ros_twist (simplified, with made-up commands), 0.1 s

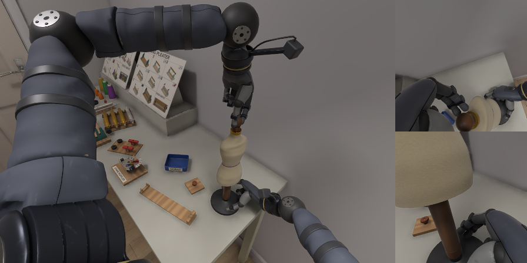R 482 280 824, -50 56 -66, 69 72 9, 66, tips 20 6 125, 24 87 125, 8 87 125, -10 41 64, -21 39 58. L 478 285 1160, -33 -11 -94, -89 -29 34, 31, tips 15 -24 125, 24 -70 126, 7 -70 125, -10 -40 66, -21 -39 60. Base. Head 45 37. Camera 110 61 1438, 57 57 -60, 71 -71 0

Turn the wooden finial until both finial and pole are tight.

right_twist: {linear: {x: 0.000, y: 0.000, z: 0.000}, angular: {x: 0.00, y: 0.00, z: 0.00}}
right_gripper: {position: 0.064}
right_thumb: {thumb_x: 0.000, thumb_y: 0.000, thumb_z: 0.000}
right_index: {index_x: 0.000, index_y: 0.000, index_z: 0.000}
right_middle: {middle_x: 0.000, middle_y: 0.000, middle_z: 0.000}
right_ring: {ring_x: 0.000, ring_y: 0.000, ring_z: 0.000}
right_little: {little_x: 0.000, little_y: 0.000, little_z: 0.000}
left_twist: {linear: {x: -0.004, y: 0.005, z: -0.002}, angular: {x: -0.01, y: -0.01, z: 2.21}}
left_gripper: {position: 0.031}
left_thumb: {thumb_x: 0.000, thumb_y: 0.000, thumb_z: 0.000}
left_index: {index_x: 0.000, index_y: 0.000, index_z: 0.000}
left_middle: {middle_x: 0.000, middle_y: 0.000, middle_z: 0.000}
left_ring: {ring_x: 0.000, ring_y: 0.000, ring_z: 0.000}
left_little: {little_x: 0.000, little_y: 0.000, little_z: 0.000}
cmd_vel: {linear: {x: 0.000, y: 0.000}, angular: {z: 0.00}}
head: {pan: 0.00, tilt: 0.00}
